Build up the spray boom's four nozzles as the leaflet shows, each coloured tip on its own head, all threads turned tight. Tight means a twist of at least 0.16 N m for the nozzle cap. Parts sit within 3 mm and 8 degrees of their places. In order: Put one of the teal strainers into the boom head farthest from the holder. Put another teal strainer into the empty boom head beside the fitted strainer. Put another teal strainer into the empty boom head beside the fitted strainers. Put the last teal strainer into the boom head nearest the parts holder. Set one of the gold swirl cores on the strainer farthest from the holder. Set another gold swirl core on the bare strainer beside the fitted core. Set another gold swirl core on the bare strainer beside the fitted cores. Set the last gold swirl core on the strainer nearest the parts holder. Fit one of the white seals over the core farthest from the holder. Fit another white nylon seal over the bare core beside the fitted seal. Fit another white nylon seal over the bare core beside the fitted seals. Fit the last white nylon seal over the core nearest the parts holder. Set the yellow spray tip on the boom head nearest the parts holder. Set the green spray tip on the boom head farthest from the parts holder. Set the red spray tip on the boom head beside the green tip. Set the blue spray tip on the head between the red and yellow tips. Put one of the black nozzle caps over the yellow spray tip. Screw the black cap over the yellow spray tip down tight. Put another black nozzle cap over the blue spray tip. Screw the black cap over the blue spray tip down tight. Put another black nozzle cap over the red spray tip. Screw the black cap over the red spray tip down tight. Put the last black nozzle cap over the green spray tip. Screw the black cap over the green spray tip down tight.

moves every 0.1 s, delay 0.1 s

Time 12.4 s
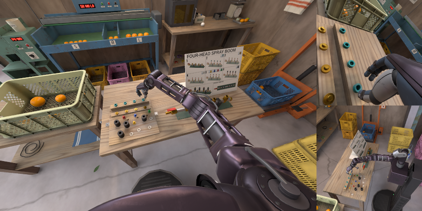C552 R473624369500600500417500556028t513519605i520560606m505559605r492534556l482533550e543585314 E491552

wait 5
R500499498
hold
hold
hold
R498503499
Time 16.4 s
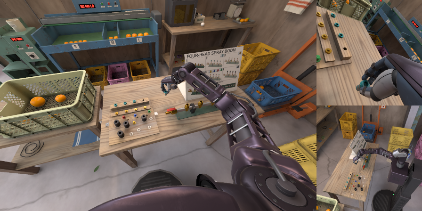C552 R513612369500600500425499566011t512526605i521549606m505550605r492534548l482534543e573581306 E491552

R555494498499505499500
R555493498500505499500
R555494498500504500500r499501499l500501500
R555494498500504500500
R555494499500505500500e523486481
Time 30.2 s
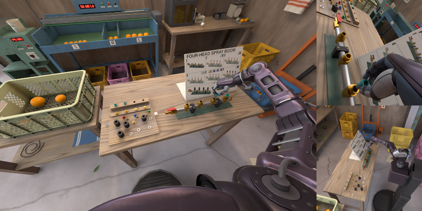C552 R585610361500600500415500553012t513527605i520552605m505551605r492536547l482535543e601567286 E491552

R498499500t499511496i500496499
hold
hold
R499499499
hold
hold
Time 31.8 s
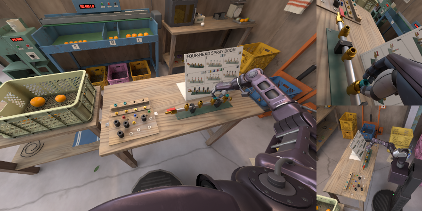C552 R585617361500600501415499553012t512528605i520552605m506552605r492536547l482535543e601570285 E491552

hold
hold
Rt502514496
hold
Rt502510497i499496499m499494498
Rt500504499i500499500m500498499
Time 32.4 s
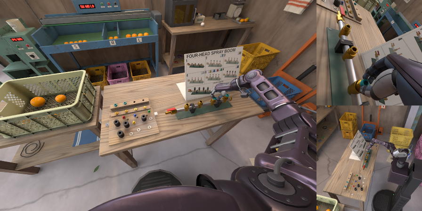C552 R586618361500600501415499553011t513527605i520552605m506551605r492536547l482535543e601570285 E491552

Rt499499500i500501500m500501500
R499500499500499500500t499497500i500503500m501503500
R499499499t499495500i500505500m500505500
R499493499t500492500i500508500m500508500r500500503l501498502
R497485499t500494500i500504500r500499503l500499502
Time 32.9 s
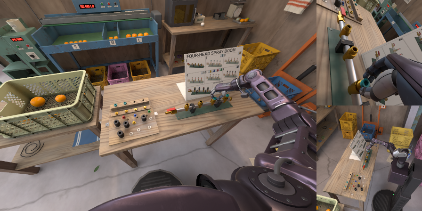C552 R585618361500600501414499552018t512524605i521555605m506555605r492536547l482535543e601570285 E491552

R489481499500499500500m500503500r500498506l500499505
R477482500r500500504l500499503
R463489500500499500500i499500500r500500503l500500502
R452496500500498500500r500500502l500500501
R446501500t501500500r500499502l500500501
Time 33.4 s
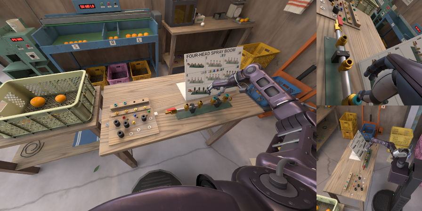C552 R577611361500600501414499551029t512518605i520559605m506560605r492535553l482533547e601569285 E491552

R445503500500498500500l501499502
R444504500r500500501e488507514
R444503500500498500500
R445503499l500500501
R445504500500498500500
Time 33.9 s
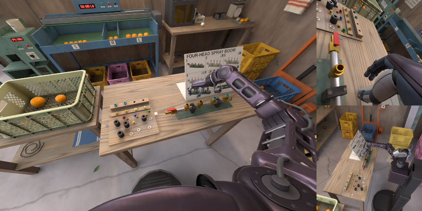C552 R549612361500600501412500548029t513518605i520559605m506560605r492534555l482533549e596573291 E491552

R445504500500498500500
R444504499500498501500
R445504499500498501500
R445504499
R445503500500498500500
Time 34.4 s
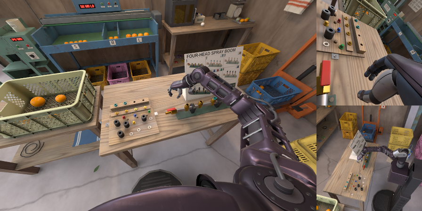C552 R520615361500600500411500545029t513518605i520559605m506560605r492534555l482533550e583579301 E491552

R445503500
R444504500500498500500
R444504499e461502517
R445504499501498500500
R446503499
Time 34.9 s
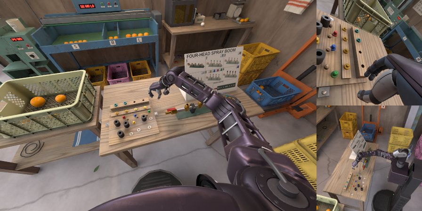C552 R488617361500600500409500542029t513518605i520559605m506560605r492534555l482533550e559582312 E491552

R445503499500498500500
R445503500
R445504500500498500500
R446504499
R452506499501499500500
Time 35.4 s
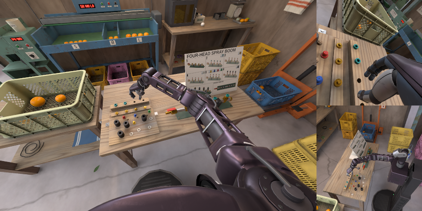C552 R463619361500600499408501539029t513518605i520559605m506560605r492534555l482533550e538581315 E491552

R460507499501499500500
R472508499
R484508499
R494505499
R498501499
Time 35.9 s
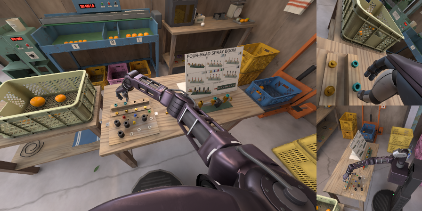C552 R444623361501600500407501538029t513518605i520559605m506560605r492534555l482533550e519580314 E491552

hold
hold
R500503499
R500508499
R500511499500499500500
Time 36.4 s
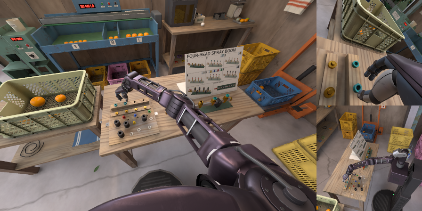C552 R444624361500600500407500538029t513518605i520559605m506560605r492534555l482533550e519580313 E491552

R500512499
R500511499e499501499
R500509499e500499500
R500506499e500499501
R500504499t500507500i500496500m500495500e500499501
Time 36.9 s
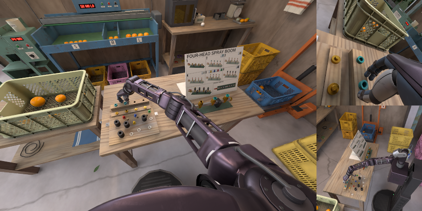C552 R444631361500600500407500537029t513518605i520559605m506560605r492534555l482533550e518581313 E491552

hold
Rt500507500i500496500m500494500
Rt500507499i500495500m500494500
Rt500507499m500494500
Rt500504500i500495500m500494500
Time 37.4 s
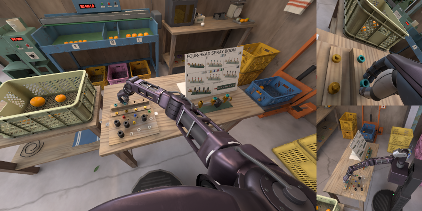C552 R444631361500600500407500537015t513526605i520554605m506553606r492534555l482533550e518581313 E491552

R499500499t500504499i500499500m500498499
Rt500510497i500497499m499496498r500500499l500500499
Rt501516495i499495498m499494497r500500497l501500498
R499499499t501517494i499494498m499493497
R499495499t502517494i499492497m500492496l501500498
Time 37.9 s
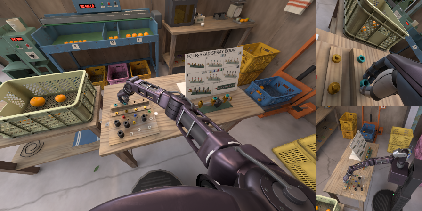C552 R444631361500600500407500537012t513527605i520552605m505551606r492534553l483533548e518581313 E491552

R499488499r500500498l500500498
R499479499r500500498l500500498
R501474499r500500498l500500498
R509472499
R519474498i498493498m499492497r499500498l500501498
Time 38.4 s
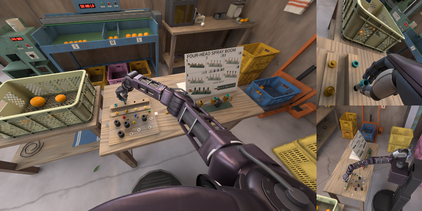C552 R445622361500600500407500537011t513528605i520552605m506551605r492534551l483533546e520578315 E491552

R534480497
R547486497
R554492496r500501498l500501499e554501501
R555494496
R555495495
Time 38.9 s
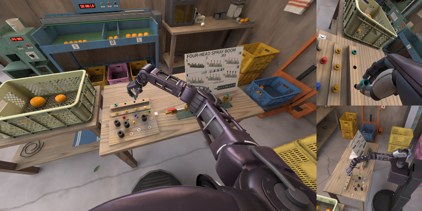C552 R469614360500600500407500537011t513528604i520552605m505551606r492534548l482534544e546577317 E491552

R555496496
R555495496
R555495496
R554495496
R554495496
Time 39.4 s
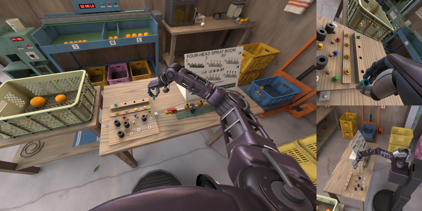C552 R495611359500600500407500537011t513528604i520552605m505551606r492535547l482534543e566577311 E491552

R554495496
R554495496
R554494496e534489478
R554494496t501515495i499491497r500501499l500501499e532487477
R553495496e528488477
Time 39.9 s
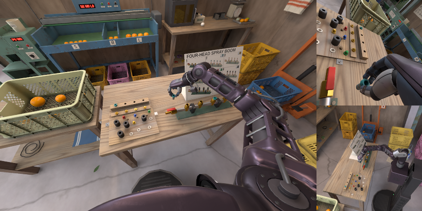C552 R524609357500600500407500537011t513528604i520552605m505551606r492535547l482535543e586574301 E491552

R554496496
R554496496
R553497496
R548499496
R541502497
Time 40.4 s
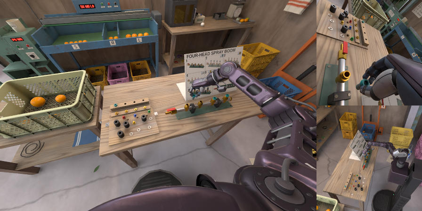C552 R552607356500600500407500537011t513528605i520552605m505551605r492535547l482535542e598568289 E491552

R527506498
R515507499
R506505499
hold
hold
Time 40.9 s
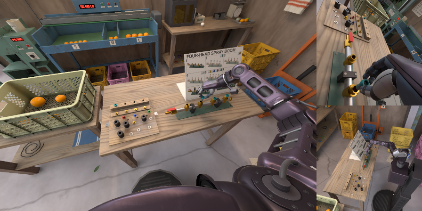C552 R563610355500600500407500537011t513528605i520552605m505551605r492535547l482535542e602567285 E491552

hold
R499502500501500501500
R500504500
R500506500
R499508499
R499510499
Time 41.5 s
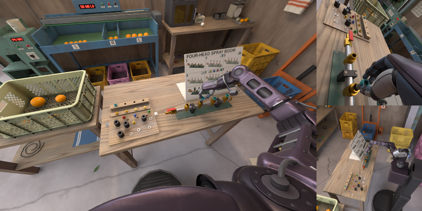C552 R563613355499600501407499537011t513528605i520552605m505551605r492535547l482535542e602568285 E491552

R500510499
R500510499
R499511499
R499508499
R499504499
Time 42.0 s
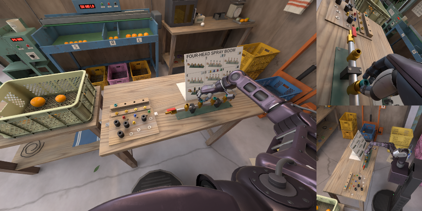C552 R564618355499600500407499537011t513528605i520552605m505551605r492535547l482535542e601570284 E491552

hold
R499500499
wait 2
Rt500508498i499495499m500496499
Rt501500500i500499500m500499500
R499500500500499500500t500498500i500502500m500502500
